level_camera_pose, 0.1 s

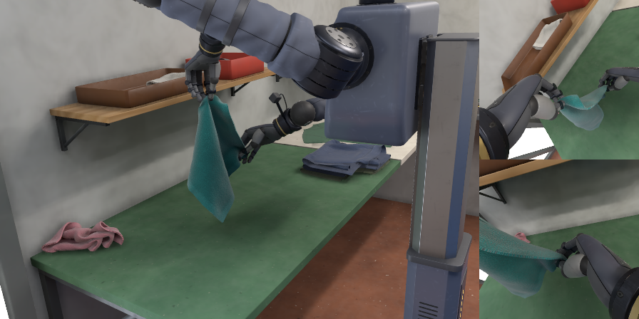R -20 425 1287, -60 67 -43, -58 0 81, 0, tips 15 52 119, 23 57 125, 4 57 125, -13 51 122, -28 53 109. L -92 224 1194, 0 100 0, 51 0 -86, 0, tips 17 -46 121, 22 -60 127, 5 -59 127, -13 -50 122, -28 -52 110. Base. Camera 647, -2 32 95, 100 5 0
R495606572440567457442500581000t500500500i500500500m500500500r500500500l500500500 L477556548500600500551500414000t500500500i500500500m500500500r500500500l500500500 B500500500

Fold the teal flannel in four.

R495606572440567457441500581000t506527482i497478489m500487494l500501500 Lt504467479i497529487m500515492
